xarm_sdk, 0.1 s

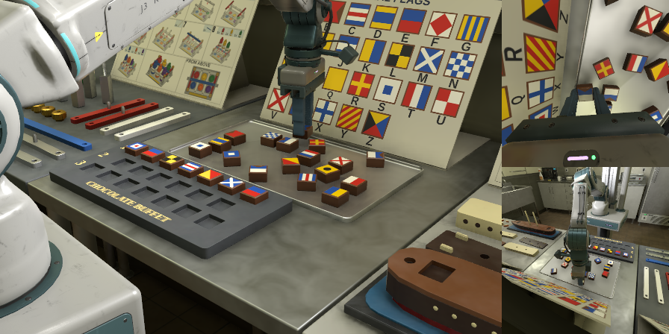R 720 186 36, 1 0 -100, -92 -38 -1, 29. Camera -62 -542 423, 61 68 -41, 74 -67 -2
arm.set_servo_cartesian([720.4, 185.8, 36.1, -179.6, -0.3, -67.6])
arm.set_gripper_position(221)

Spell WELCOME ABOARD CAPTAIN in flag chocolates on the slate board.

arm.set_servo_cartesian([715.6, 187.4, 60.9, -179.6, -0.3, -67.6])
arm.set_gripper_position(0)
